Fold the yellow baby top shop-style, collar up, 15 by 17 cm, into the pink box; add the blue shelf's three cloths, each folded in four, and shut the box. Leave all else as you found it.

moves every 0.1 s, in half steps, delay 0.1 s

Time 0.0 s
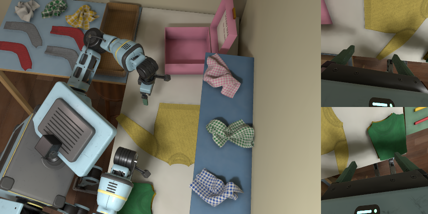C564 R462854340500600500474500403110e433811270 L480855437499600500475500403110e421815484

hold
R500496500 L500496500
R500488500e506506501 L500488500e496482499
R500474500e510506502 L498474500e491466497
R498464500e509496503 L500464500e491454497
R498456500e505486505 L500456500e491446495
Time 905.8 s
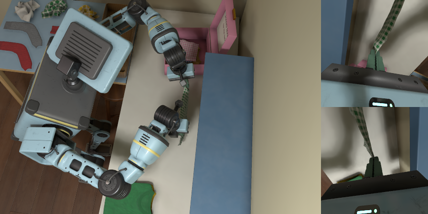C564 R516840379530595507594471484001e453806317 L524835434527596491404528501002e472791506

R518496483493498491500 L519514493502514486500
R512498488495498491500 L515512494502514490500
R507498495 L508506497501508494500
hold
hold
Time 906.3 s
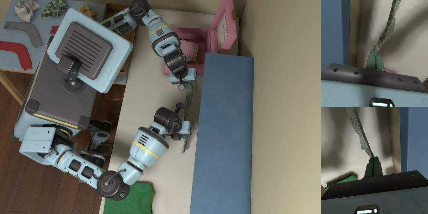C564 R520839375538593502592463487001e452806316 L528839433536593488408537513002e473794507

hold
hold
hold
hold
hold
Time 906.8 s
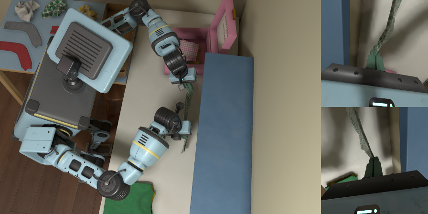C564 R520839375538593502592463487001e452806316 L528839433536593488408537512002e473794507

hold
hold
hold
hold
hold
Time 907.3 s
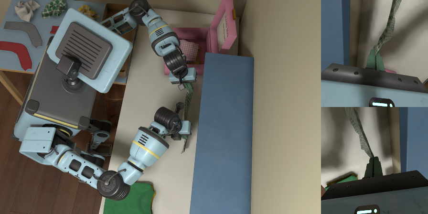C564 R520839375538593502592463487001e452806316 L528839433536593488408537512002e473794507

hold
hold
hold
hold
L500500500506498499500
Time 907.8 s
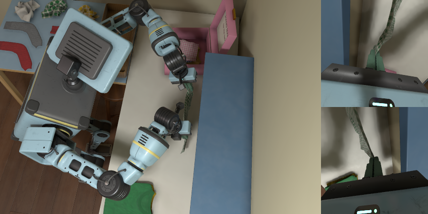C564 R520839375538593502592463487001e452806316 L528839433536593488408537512002e473794507

L502502502514494498500
L502500502518494497500
L500500502518494497500
L500500502518492497500
L500500502517492495500e497482468
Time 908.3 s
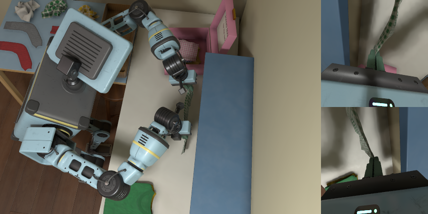C564 R520839375538593502592463487001e452806316 L528839433537593500408537513002e474791502

L500500502517494495500
L500498502516494498500
L500498502510496498500
L500498502504498499500
L500500502
